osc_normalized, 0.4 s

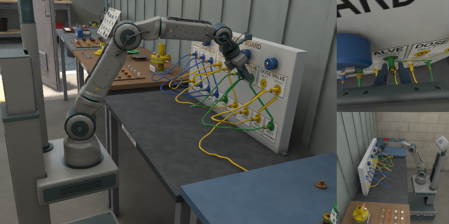R 703 -174 253, 61 -8 -79, -14 -99 -1, 25. Base. Camera -188 -1175 604, 44 82 -37, 89 -46 4

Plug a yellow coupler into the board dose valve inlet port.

[-0.315, -0.167, 0.170, -0.003, 0.006, -0.214, 0.54, 0.000, 0.000, 0.000]
